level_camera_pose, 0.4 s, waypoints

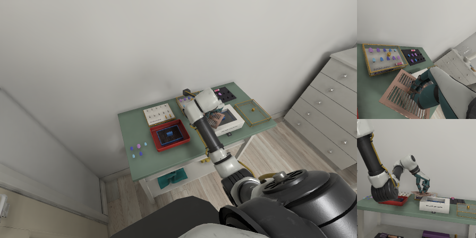R 154 585 522, 1 100 3, 54 -3 84, 5, tips 15 35 124, 24 55 126, 6 55 125, -10 43 56, -22 41 51. Base. Camera 691, 0 77 64, 100 0 0
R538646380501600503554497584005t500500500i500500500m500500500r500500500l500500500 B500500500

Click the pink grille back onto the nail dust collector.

R549646384500600505512495599000t510554457i492469482m498473480
